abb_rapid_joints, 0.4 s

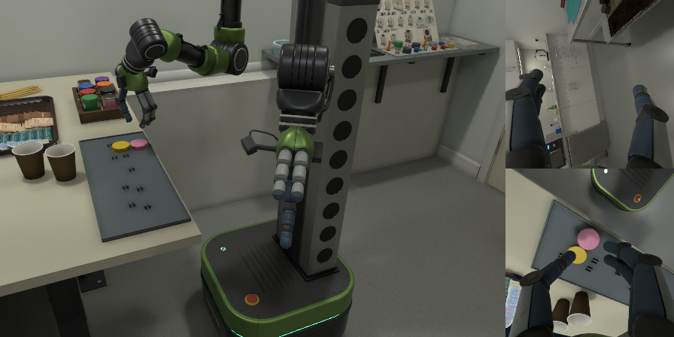R joints -33 -2 117 -42 -107 -109, 416 -84 841, 0 -1 -100, -60 80 0, 40, tips 0 -30 146, 12 28 146, -12 28 147. L joints 58 -9 134 0 -102 0, 323 600 952, 48 75 -46, -25 -38 -89, 126, tips 0 75 145, 12 -74 147, -12 -74 147. Torso joints 588. Base. Camera 573 1020 1306, -36 -79 -50, -91 41 3
T_ROB_R: MoveAbsJ [-33.4,-1.9,117.0,-42.3,-107.1,-109.4], vmax, fine, tool0;
T_ROB_R: g_MoveTo 40.3;
T_ROB_R: Set_thumb [0.0,-29.6,146.0];
T_ROB_R: Set_index [11.5,27.6,146.4];
T_ROB_R: Set_middle [-11.5,28.1,146.7];
T_ROB_L: MoveAbsJ [57.6,-9.0,133.7,0.2,-101.7,-0.3], vmax, fine, tool0;
T_ROB_L: g_MoveTo 126.1;
T_ROB_L: Set_thumb [0.0,75.2,145.4];
T_ROB_L: Set_index [11.5,-74.1,146.5];
T_ROB_L: Set_middle [-11.5,-74.1,146.5];
Set_torso [587.9];
Set_base [0.0,0.0,0.0];

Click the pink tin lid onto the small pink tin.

T_ROB_R: MoveAbsJ [-33.4,-3.1,113.2,-41.0,-103.4,-105.7], vmax, fine, tool0;
T_ROB_R: Set_thumb [0.0,-30.2,145.9];
T_ROB_R: Set_index [11.5,27.4,146.4];
T_ROB_R: Set_middle [-11.5,28.5,146.9];
Set_base [0.0,-0.2,0.0];
